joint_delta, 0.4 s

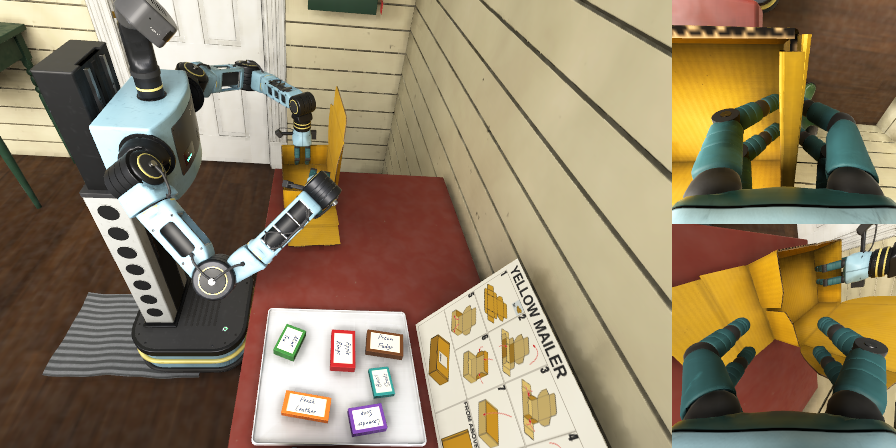R joints 40 32 -25 104 90 -93 -32, 462 -74 909, -5 75 -66, 19 66 73, 69, tips 18 -43 131, 19 43 131, -19 42 131, -19 -42 131. L joints 60 61 -66 117 76 -95 -32, 418 244 798, 0 2 -100, -9 100 2, 3, tips 19 10 129, 19 -9 129, -19 -9 129, -19 10 129. Torso joints 582. Base. Camera 438 -902 1594, 8 71 -69, 100 -4 8

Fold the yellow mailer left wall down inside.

R616449440326454462294502t500499500i500500500m500501500r500498500 L499500499499500502499497t500482491i500525485m500526485r500472484
